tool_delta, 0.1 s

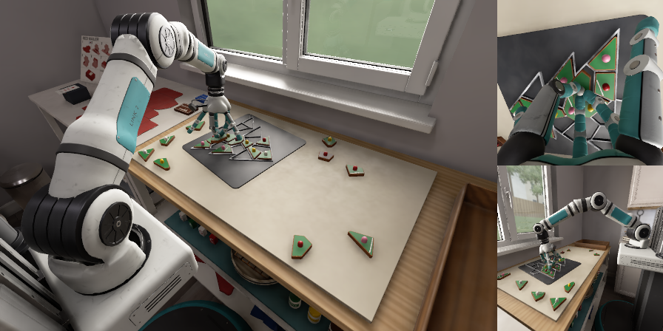R -159 536 860, -7 97 -23, 31 24 92, 10, tips 0 -13 147, 106 -34 135, 8 11 146, -8 10 147, -103 -34 138. Base. Camera 613, -5 63 77, 100 7 0

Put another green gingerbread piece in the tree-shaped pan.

R503502509500500500490t500502499i502499499m499499499r502497498l500500500
